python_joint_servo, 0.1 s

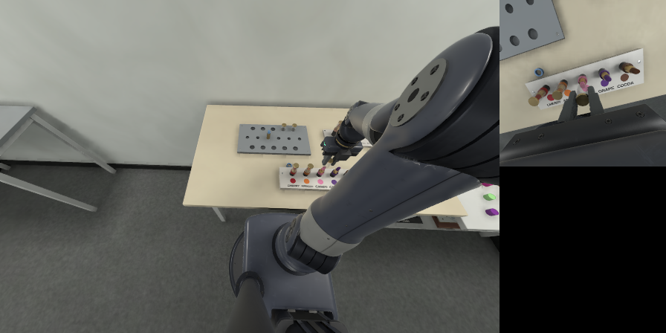R joints 24 15 111 0 54 -24, 350 -132 126, 0 0 -100, 0 -100 0, 22. Torso joints 505. Base. Camera 7 156 664, 50 2 -87, 4 -100 0
arm.servo_j([0.426, 0.258, 1.936, -0.004, 0.950, -0.426])
arm.gripper.move(0.022)
torso.move(0.505)
base.move(0.000, 0.000, 0.000)

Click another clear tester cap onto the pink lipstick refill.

arm.servo_j([0.426, 0.263, 1.939, -0.004, 0.943, -0.426])
arm.gripper.move(0.000)
